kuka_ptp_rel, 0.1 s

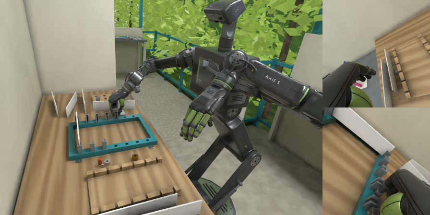R joints 54 56 -68 117 33 -72 64, 491 -226 896, 5 -2 -100, 100 -3 5, 5, tips 15 33 125, 15 61 126, 7 44 64, -10 42 58, -22 41 52. L joints 106 89 -78 138 78 -92 62, 349 338 1106, -1 0 -100, -97 -25 1, 96, tips 15 12 123, 21 -106 124, 4 -106 125, -13 -107 122, -28 -104 102. Torso joints 436. Base. Camera 687 793 1434, -38 -82 -43, -92 39 7

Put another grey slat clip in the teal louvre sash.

R: GRIP(4.6)
R: SET_thumb({thumb_x -0.5, thumb_y -3.1, thumb_z 0.5})
R: SET_index({index_x -0.5, index_y 3.0, index_z 0.5})
